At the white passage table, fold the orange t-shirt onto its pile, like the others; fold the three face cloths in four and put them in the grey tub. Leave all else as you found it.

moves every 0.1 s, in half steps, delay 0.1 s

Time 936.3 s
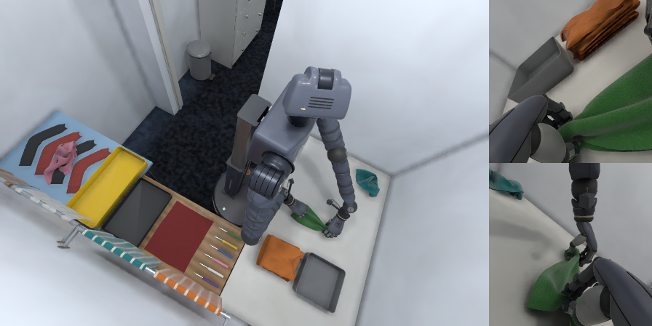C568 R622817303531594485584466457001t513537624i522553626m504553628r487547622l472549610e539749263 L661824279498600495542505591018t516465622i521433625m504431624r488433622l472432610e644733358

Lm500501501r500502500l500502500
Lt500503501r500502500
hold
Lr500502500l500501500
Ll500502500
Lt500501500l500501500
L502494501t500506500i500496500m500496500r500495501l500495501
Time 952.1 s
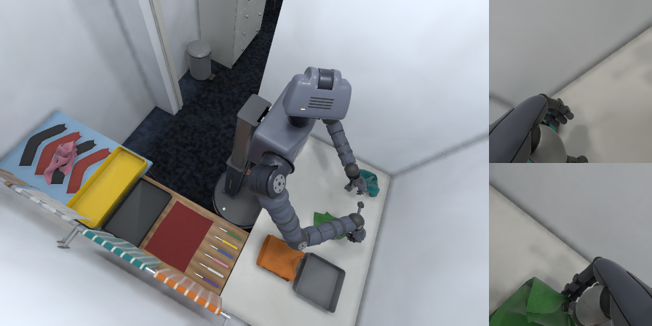C568 R680793273493600503589507455001t513537624i522552626m504553628r487547622l472549610e584733259 L701802333508600496408508538060t515491624i521416625m504416625r488415621l473413609e647740419

R519524488496500492500
R521528489495500490500
R519532488495500490500
R519532488495500490500
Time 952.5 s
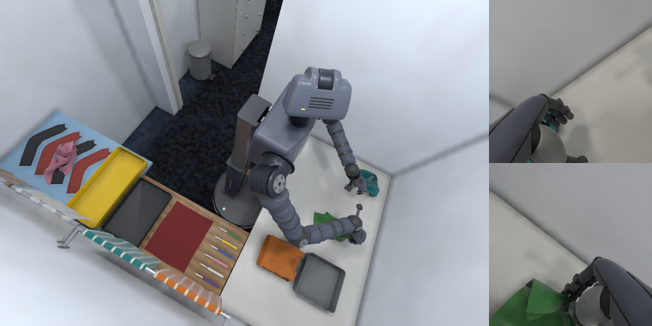C568 R684798270499600501589501455001t513537624i522552626m504553628r487547622l472549610e585734262 L701802333508600497408508538060t515491624i521416625m504416625r488415621l473413609e647740419

R519534490493500489500
R517534489493502489500
R515534488494502487500
R515534488494500487500
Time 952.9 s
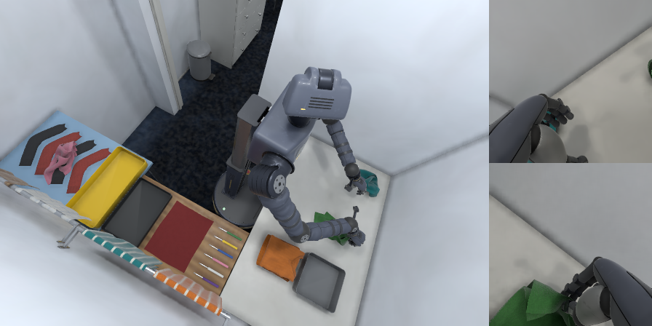C568 R689806267507600496589492455001t513537624i522552626m504553628r487547622l472549610e587735267 L701802333508600497408508538060t515491624i521416625m504416625r488415621l473413609e647740419

R511534493494500487500
R508528495493500489500
R506522496496500492500
R503514497498500495500
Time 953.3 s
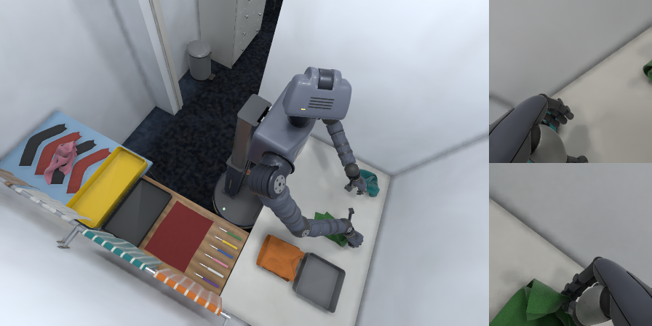C568 R692813265516598492588482455000t513537624i522552626m504553628r487547622l472549610e589737272 L701802333508600497408508538060t515491624i521416625m504416625r488415621l473413609e647740419

R501508498
hold
hold
hold
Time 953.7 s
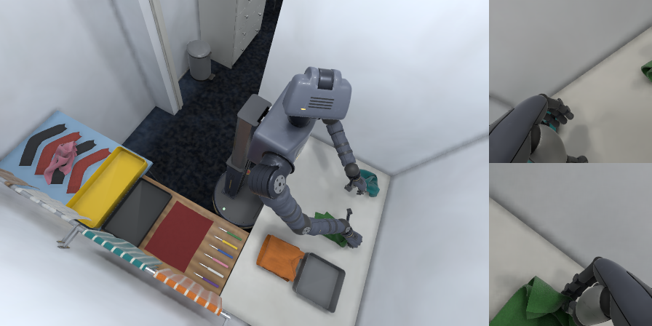C568 R692815265518598491587480456000t513537624i522552626m504553629r487547622l472549610e590737274 L701802333508600496408508538060t515491624i521416625m504416625r488415621l473413609e647740419

R500498500t508540477i497476488m501483490r500502500l499502500
R501496498t505519491i499493496m500500496r500512501l498512501
Rt503492500i499514500m500514498r500521501l498522501
R498496499t502481501i499521499m500518498r500520500l501524499
R497496501t502478501i499520498m500516497r501512499
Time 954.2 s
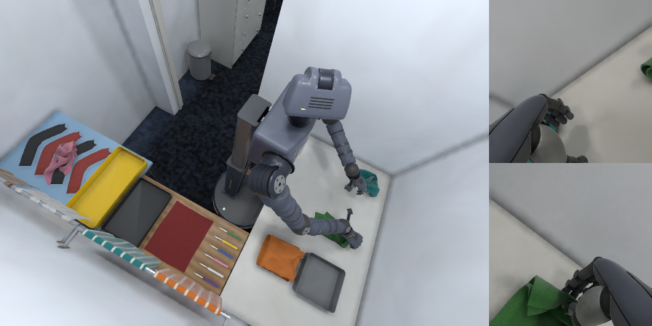C568 R693815265518598491587480456012t514535623i521561626m504563627r487563623l470566611e590737274 L701802333508600496408508538060t515491624i521416625m504416625r488415621l473413609e647740419

R500496500t501486501i500512499m500510499r501508499
R500496500t500496500i500503500m500503500
R500496500t500501500
Ri500498500
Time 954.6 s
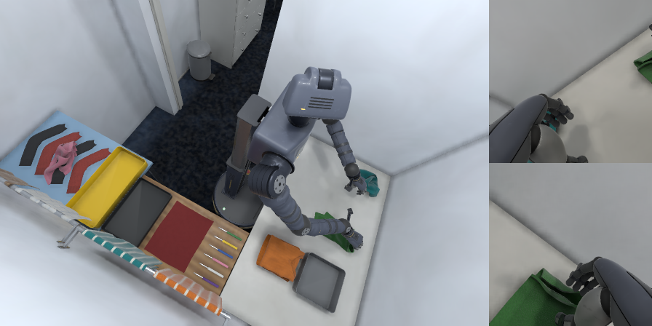C568 R692814265518598491587480455043t515518624i521576625m504575625r488574622l472577609e590737273 L701802333508600496408508538060t515491624i521416625m504416625r488415621l473413609e647740419

hold
hold
hold
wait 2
R500488500500498500500
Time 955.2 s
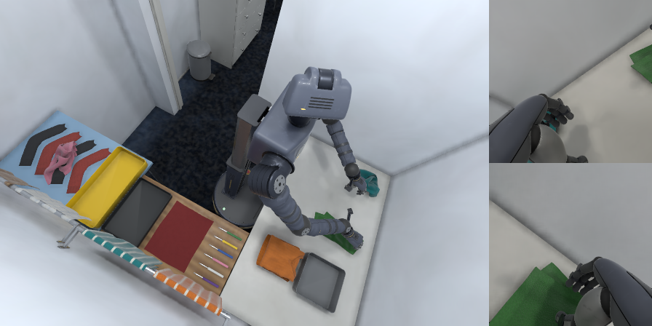C568 R692814265518598491587480455040t515519624i521574625m504574626r488574622l472577609e589737273 L701802333508600496408508538060t515491624i521416625m504416625r488415621l473413609e647740419

R500476500500494500500e491494473
R496462500500490500500
R491454501501486503500
R483454506502480505500
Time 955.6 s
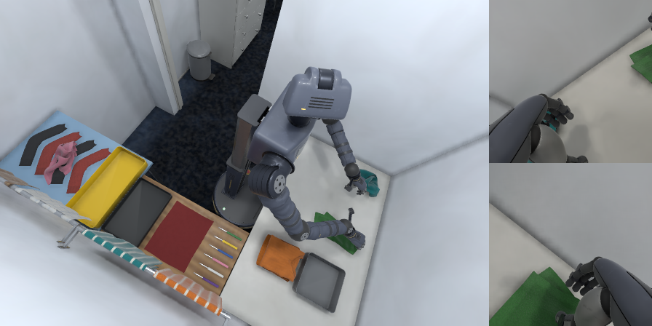C568 R692807265518598492590480461040t515519624i521574625m504574626r488574622l472577609e587736268 L701802333508600496408508538060t515491624i521416625m504416625r488415621l473413609e647740419

R479460511502472505500
R481478510500468504500
R486492508500468504500
R486500508500468504500
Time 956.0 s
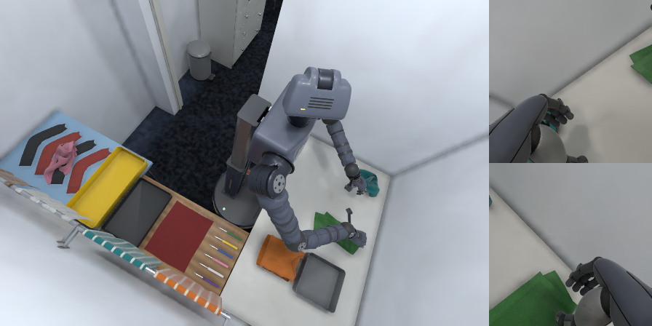C568 R688801267516599496597484480040t515519624i521574625m504574626r488574622l472577609e582733257 L701802333508600496408508538060t515491624i521416625m504416625r488415621l473413609e647740419

R485502512498468506500
R483502513498468506500
R479500516499468504500
R477500517499470504500e504464472
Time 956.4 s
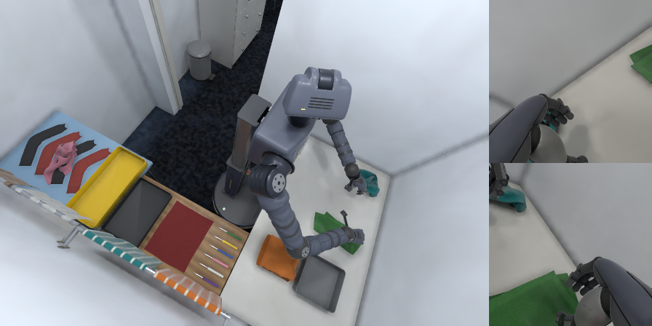C568 R684801270513599498599487505040t515519624i521574625m504574626r488574622l472577609e582728251 L701802333508600496408508538060t515491624i521416625m504416625r488415621l473413609e647740419

R476502519500468504500e510462474
R474502518500468504500e510464478
R473502520500468504500
R473502520498468506500
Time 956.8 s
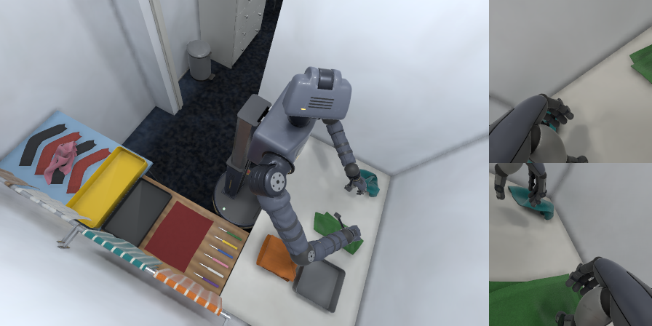C568 R679801274510599500595490529040t515519624i521574625m504574626r488574622l472577609e583720245 L701802333508600497408508538060t515491624i521416625m504416625r488415621l473413609e647740419

R471504521498470506500
R472504524499470504500
R472504524500468504500
R473504522500468506500
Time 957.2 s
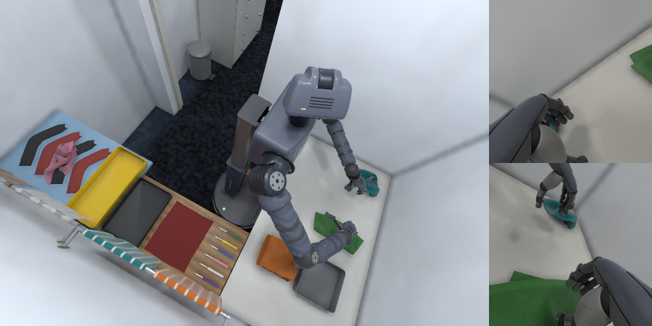C568 R672802278507600500586494551040t515519624i521574625m504574626r488574622l472577609e584716243 L701802333508600496408508538060t515491624i521416625m504416625r488415621l473413609e647740419

R475504521498468506500
R477504521499466504500
R479502522499466504500
R480504520499468504500
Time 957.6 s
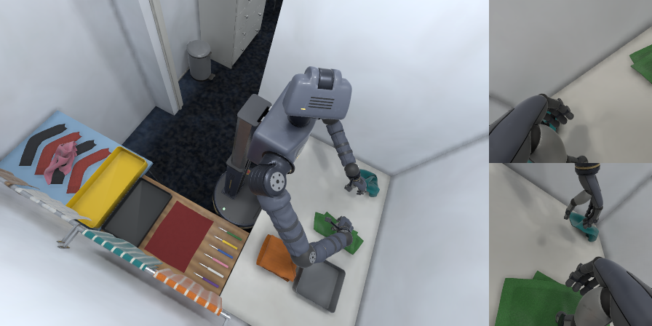C568 R667803283503600501571497571040t515519624i521574625m504574626r488574622l472577609e583718244 L701802333508600496408508538060t515491624i521416625m504416625r488415621l473413609e647740419

R483504517499468504500e511504510
R483506517499468504500e515502512
R485508518499470504500
R483512522499470502500
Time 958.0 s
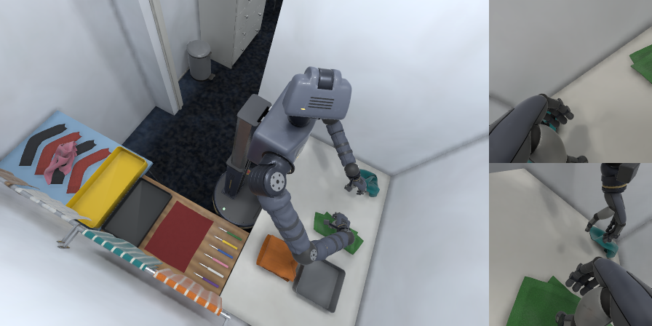C568 R663804287500600500551500586040t515519624i521574625m504574626r488574622l472577609e585719246 L701802333508600496408508538060t515491624i521416625m504416625r488415621l473413609e647740419

R481516523497468501500
R480520525497468501500
R483522523498468499500
R485524522500468500500
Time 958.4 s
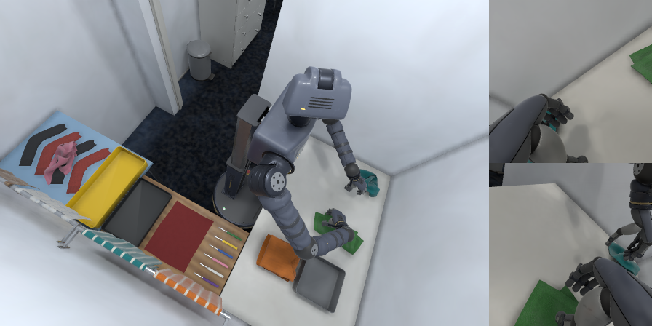C568 R659808292500600499529501596040t515519624i521574625m504574626r488574622l472577609e588722251 L701802333508600497408508538060t515491624i521416625m504416625r488415621l473413609e647740419

R488526521499468502500
R490528522497468501500
R492530523498470499500
R493528519498472499500
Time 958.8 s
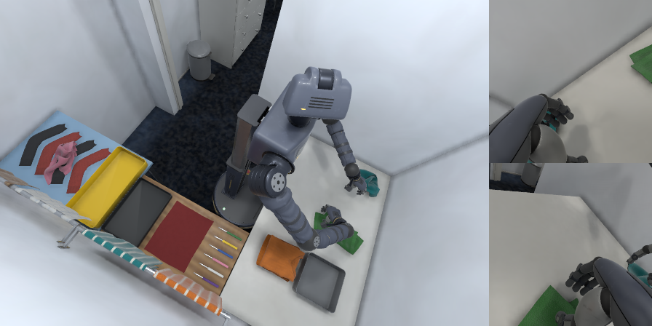C568 R656814297500600498505502600040t515519624i521574625m504574626r488574622l472577609e592725259 L701802333508600497408508538060t515491624i521416625m504416625r488415621l473413609e647740419

R497524514497476501500
R498520510497482501500
R500514506500486500500
R499506502
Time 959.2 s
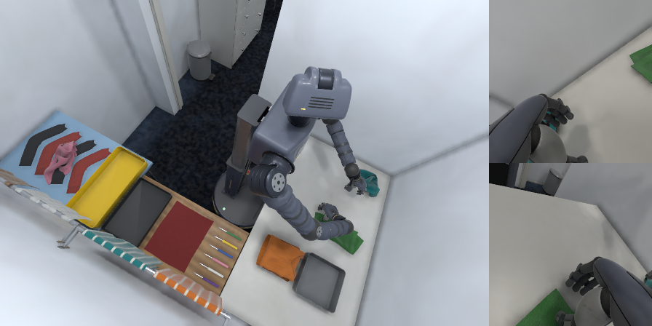C568 R655819300500600497488503599040t515519624i521574625m504574626r488574622l472577609e597727268 L701802333508600496408508538060t515491624i521416625m504416625r488415621l473413609e647740419

hold
hold
R500504500
R501508498498500499500
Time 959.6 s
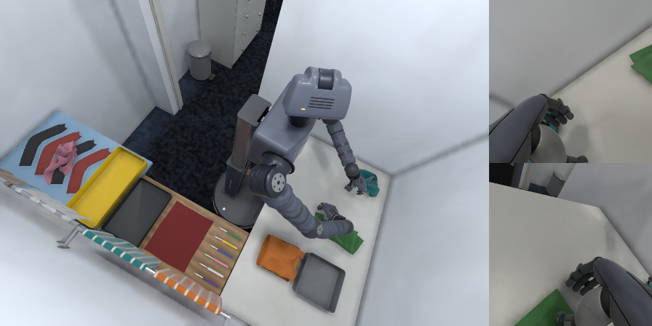C568 R655820300500600497486503599040t515519624i521574625m504574626r488574622l472577609e598728270 L701802333508600497408508538060t515491624i521416625m504416625r488415621l473413609e647740419

R500510500
R501514498
R501516498
R499516497
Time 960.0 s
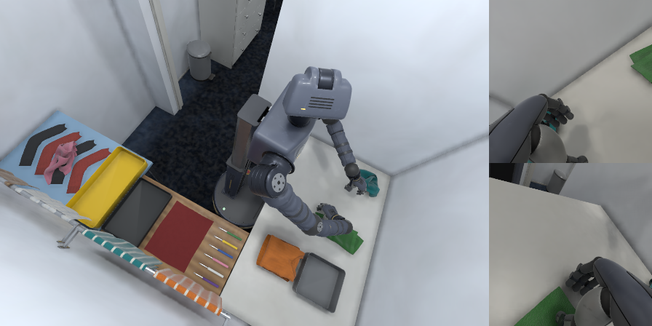C568 R655823300501600496486504599040t515519624i521574625m504574626r488574622l472577609e599728273 L701802333508600496408508538060t515491624i521416625m504416625r488415621l473413609e647740419

R499512497498500499500
R501508498
hold
hold
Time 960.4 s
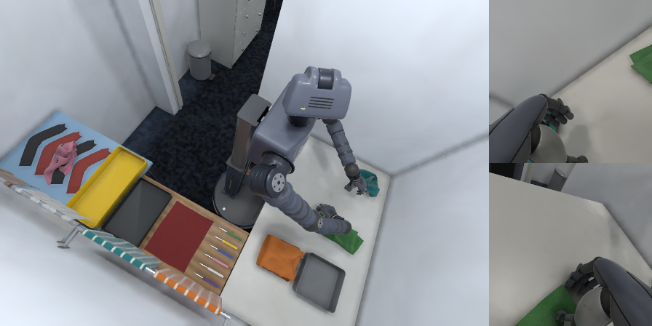C568 R656825300501600496486505599040t516520624i521574625m504574626r488574622l472577609e600729277 L701802333508600496408508538060t515491624i521416625m504416625r488415621l473413609e647740419

hold
R500504496t499504500i500496500m500495499r500495500l500494500
Rm500495500
R500504496499500502500t499504500i500496500m500495500r500494500l500495500
R500504496i500496500m500495500r500494500l500495500
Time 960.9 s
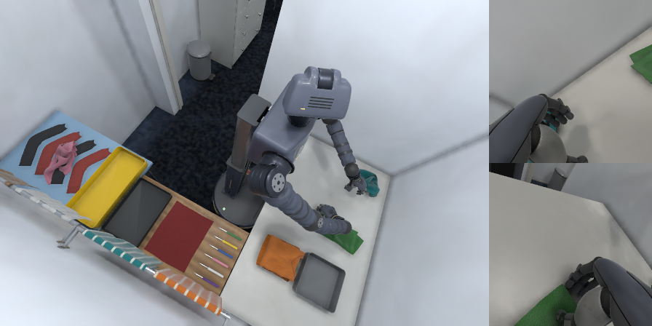C568 R656825299501600495486505599035t516521624i521571625m504571625r488571622l472572609e600729277 L701802333508600496408508538060t515491624i521416625m504416625r488415621l473413609e647740419

R500504496500500500500t499503500i500496500m500495500r500494500l500495500
R500504496t499503500i500496500m500495500r500494500l500495500
R498504493498500499500t499503500i500496500m500495500r500494500l500495500
Rt499503500i500496500m500495500r500494500l500495500
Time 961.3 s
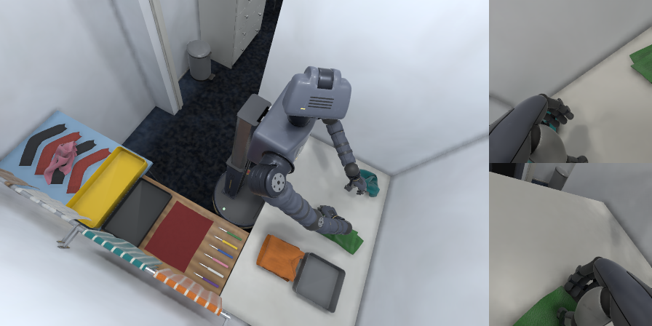C568 R656825298501600494486506599026t516525624i521567625m504565625r488563622l472566609e600729278 L701802333508600496408508538060t515491624i521416625m504416625r488415621l473413609e647740419

R498504493t499503500i500496500m500495500r500494500l500495500
R500504494500500500500t499503500i500495500m500495500r500494500l500495500
R500502494498500499500t499503501i500495500m500495500r500494500l500495500
Rt499503501i500495500m500495500r500494499l500495500
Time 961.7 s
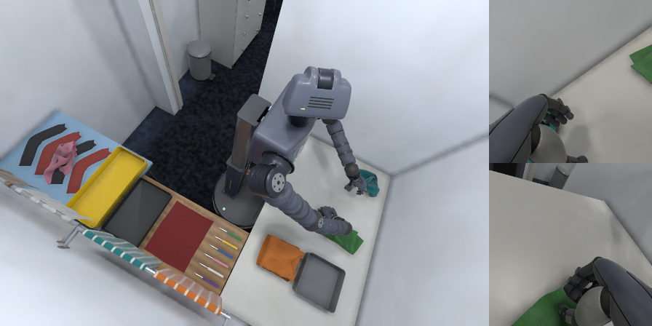C568 R656825297501600493486507599016t516529624i521562625m504558625r488556622l472560609e600729277 L701802333508600496408508538060t515491624i521416625m504416625r488415621l473413609e647740419

R500504496498500499500t499504501i500495500m500495500r500494499l500495500
R500504496496500500500t499505500i500495500m500495500r500495500l501495500
R498504495496500500500t499506500i500495500m500494500l501495500
R500504496496500499500t499506500i500494500m500494500l500495500
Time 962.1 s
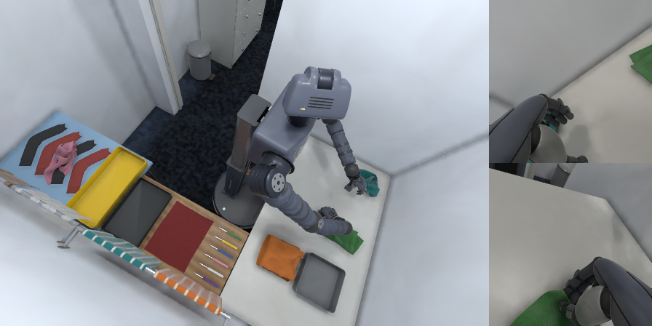C568 R656825296501600491486510599005t516534625i521556626m504553626r488549622l472553609e600728276 L701802333508600496408508538060t515491624i521416625m504416625r488415621l473413609e647740419

R500504496t499507499i500494499m500495499l500497500
Rt499502499i500492498m500497498
Rt500514496i499492497m501494497
Rt503531487i498483493m501489494
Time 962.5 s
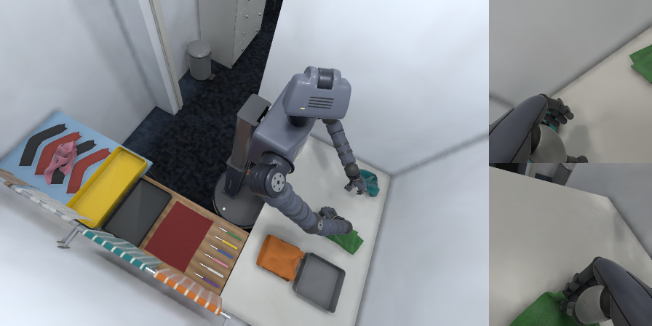C568 R656824296502599489486511598002t516535626i522553626m503551627r488547622l472549609e599728275 L701802333508600496408508538060t515491624i521416625m504416625r488415621l473413609e647740419

Rt505546475i497476488m502484492
Rt506548471i497473486m503484491
hold
Rt506547471m503484491
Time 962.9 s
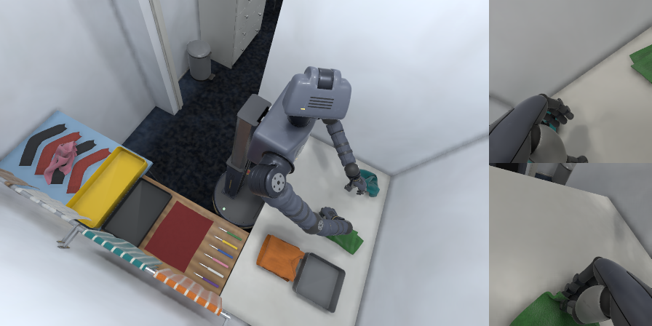C568 R656824295502599489486512598000t516537625i521552626m502549627r488547622l472549609e599728274 L701802333508600496408508538060t515491624i521416625m504416625r488415621l473413609e647740419

hold
Rt506548471i496472485
Rm502484490
R496500499
R496494499499502502500
R499486497e496488475
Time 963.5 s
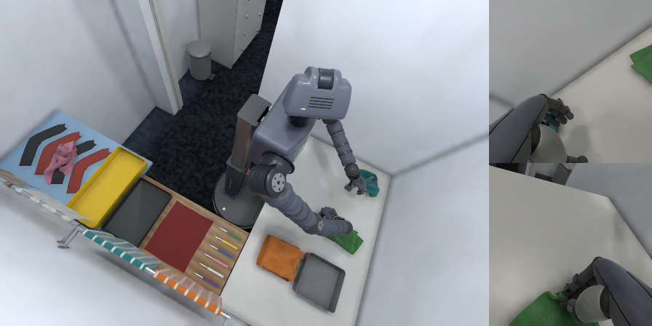C568 R656824295502599489486511598000t517538625i522552626m504550627r488547622l472549609e599728274 L701802333508600496408508538060t515491624i521416625m504416625r488415621l473413609e647740419

R499480497498502499500
R500474496498504499500
R499470497500504500500
R501472498500504500500
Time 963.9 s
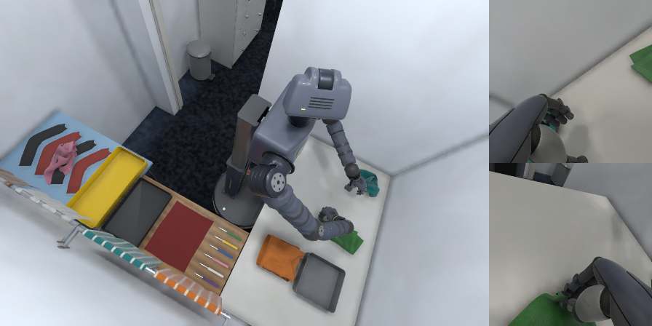C568 R656820295501599487488513599000t517539625i522553626m504549627r488547622l473549609e598726267 L701802333508600496408508538060t515491624i521416625m504416625r488415621l473413609e647740419

R501476498498504499500
R501482498
R498488499500502500500
R498494499
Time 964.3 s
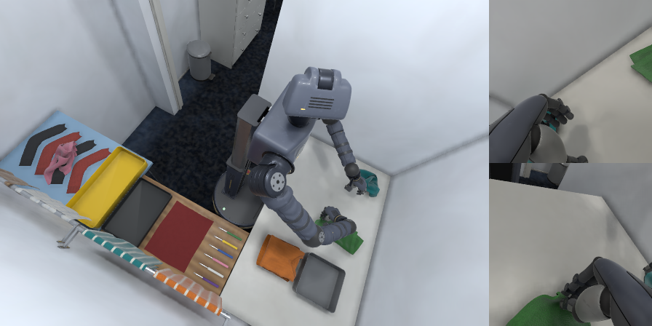C568 R656815294502599486491514599000t517539625i522553626m504549627r488547622l473549609e596723262 L701802333508600496408508538060t515491624i521416625m504416625r488415621l473413609e647740419

hold
hold
R499500502
Lt500495500i500505500m500504500r500504500l500504500
R497494497500502500500 L497500497500504500500t500494500m500505500r500505500l500505500
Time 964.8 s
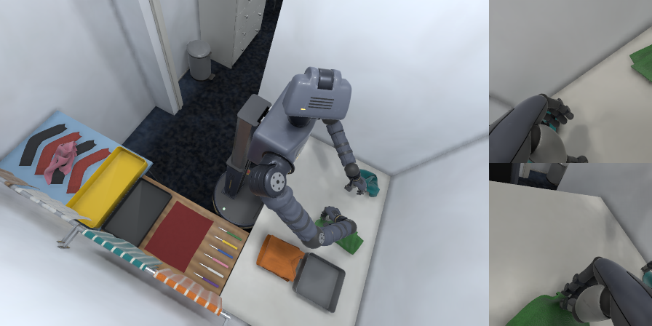C568 R656814294501599487492513599000t517539625i522553626m504549627r488547622l473549609e596723261 L701802333508600496408508538060t515491624i521416625m504416625r488415621l473413609e647740419

R497488490502506501500 L492500493500508500500i500505500m500505500r500505500l500505500
R497480484504512500500 L487500489500514500500t500496500i500505500m500505500r500505500l500505500
R495476479506516500500 L482500485500520500500t500496500m500505500r500505500l500504500
R493472472507518498500 L479502482500526500500t500496500i500503500
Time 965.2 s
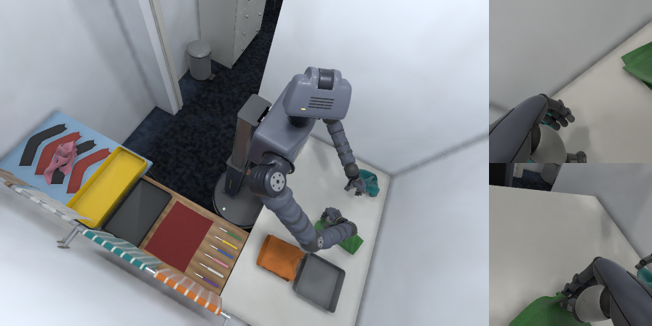C568 R655811292500599489498511599000t517539625i522553626m504549627r488547622l473549609e594722257 L699802331507600496411508545046t515484624i521423625m504423625r488422622l473421609e647740420

R492468469507520498500e472482455 L476504478500530500500t500491499i500504500
R491470467509522499500e471482457 L475504476502530501500t500499500i500501500
R493474467509522499500 L473504475502528501500
R491480467508522501500 L471506474499528502500
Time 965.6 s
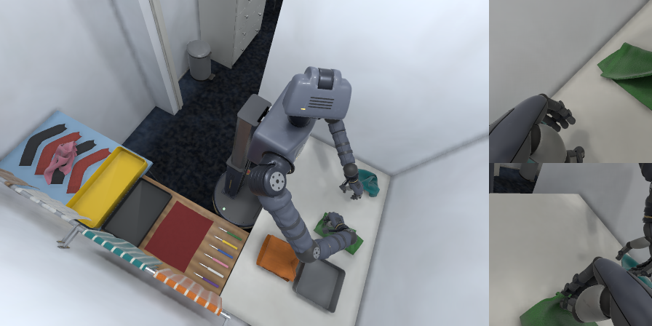C568 R654804285500600495514505599000t517539625i522553626m504549627r488547622l473549609e588718248 L694803326506600495423508564038t515479624i521426625m504425625r488424622l473422609e649738420

R491486467506522500500 L472506473499530502500
R491492467507522498500 L474508473500530500500
R491496467508524496500 L474508473500528500500
R491500467508526496500 L474510473499526502500
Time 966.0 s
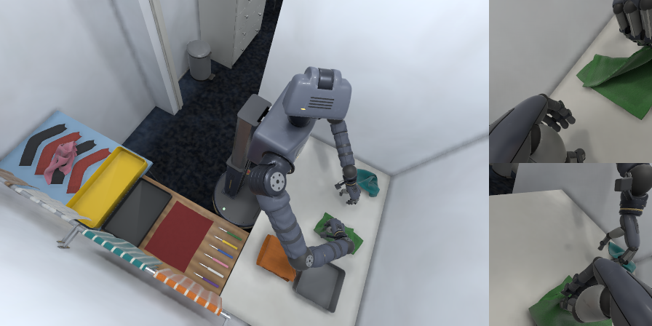C568 R652802278500600500531500595000t517539625i522553626m504549626r488547622l472549609e580718242 L688805320505600494439507579041t515481624i521426625m504425625r488424622l473422609e652736418

R490500469505528498500 L473512475499526502500
R492500469505530498500 L471514474500526500500
R493500467506530496500 L472516473500526500500
R491500467506528496500 L472520471500526500500
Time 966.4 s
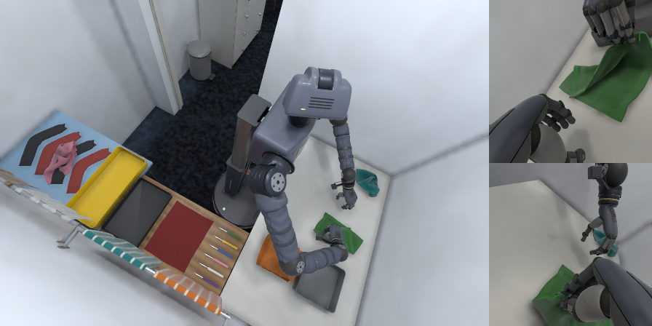C568 R650802271503600504551495586000t517540625i522553626m504549626r488547622l472549609e572718237 L681807314503600494457507590041t515481624i521426625m504425625r488424622l473422609e655734414

R489500466504528495500e464496482 L472522471500526500500
R491500467504528495500e465494485 L471524470500526500500e520486463
R491500467506528496500e468498488 L470524472500526500500
R491500471506524496500 L474520473500522500500
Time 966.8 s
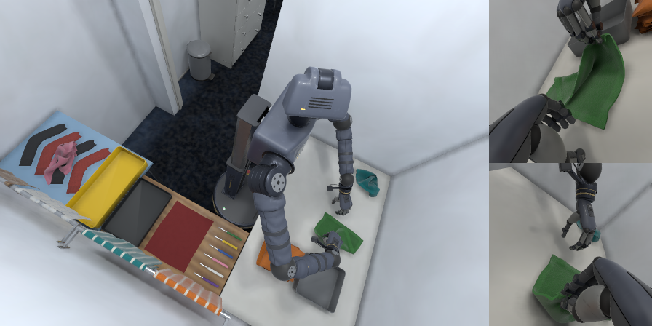C568 R648801264508599507568490573000t517540625i522553626m504549626r488547622l473549609e563718234 L675813308502600493476507597041t515481624i521426625m504425625r488424622l473422609e659732407

R493500474503520497500 L479518477499518502500
R496500482503516499500 L483514483499514502500
R498500489503510499500 L489510490500510500500
R498500493501506498500
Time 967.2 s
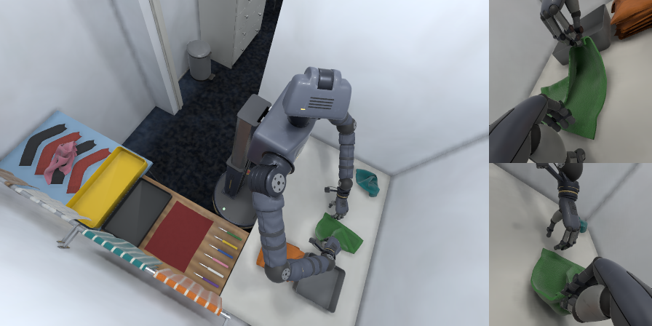C568 R647802259511599509577486562000t516540625i522553626m504549626r488547622l473549609e558718232 L670816303501600493488507599041t515481624i521426625m504425625r488424622l473422609e661730399

R499500497500502500500
hold
hold
hold
hold
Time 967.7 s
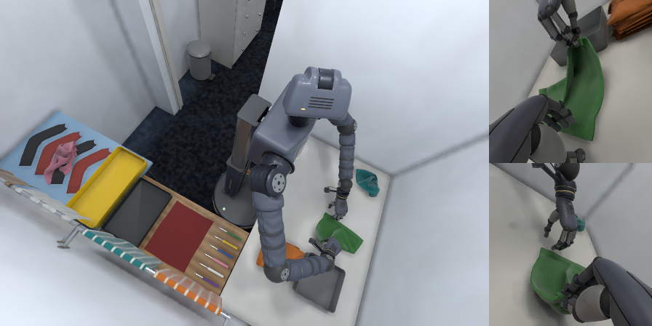C568 R647802258511599509578486561000t516540625i522553626m504549626r488547622l473549609e557718232 L670817303501600493490507599041t515481624i521426625m504425625r488424622l473422609e661730398

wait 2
L498504499
L497508497
L496512494498500499500
L495516492
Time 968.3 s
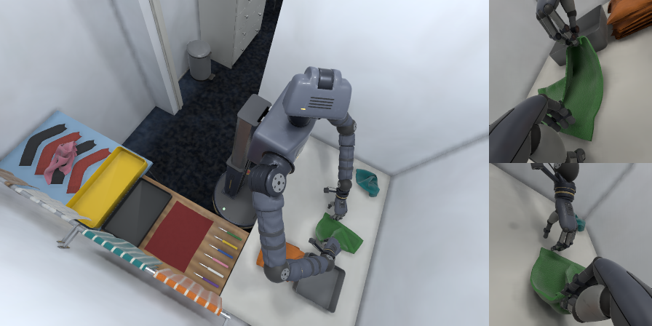C568 R647802258511599509578486561000t516540625i522553626m504549626r488547622l473549609e557718232 L670818302501600493489507599041t515481624i521426625m504425625r488424622l473422609e661730398

L495520490498500499500
L495522490496500499500
L495520492
L495518492
